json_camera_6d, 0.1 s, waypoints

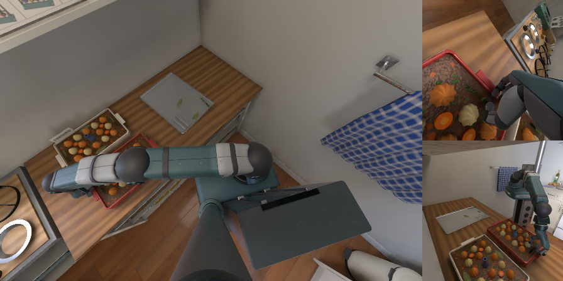R -576 221 703, 12 -4 99, -74 66 11, 8, tips 18 30 107, 18 63 108, 6 44 74. Base. Camera 790, 0 -36 -93
{"arm": {"position": [-0.576, 0.221, 0.703], "rotation": [0.661, 0.748, -0.050, -0.741, 0.662, 0.112], "gripper": 0.008, "thumb": [0.018, 0.030, 0.107], "index": [0.018, 0.063, 0.108], "middle": [0.006, 0.044, 0.074]}, "base": [0.000, 0.000, 0.000]}

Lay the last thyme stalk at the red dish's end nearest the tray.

{"arm": {"position": [-0.563, 0.194, 0.666], "rotation": [0.658, 0.751, -0.053, -0.744, 0.660, 0.108], "gripper": 0.010, "thumb": [0.018, 0.027, 0.107], "index": [0.018, 0.066, 0.108], "middle": [0.006, 0.044, 0.074]}, "base": [0.000, 0.000, 0.001]}
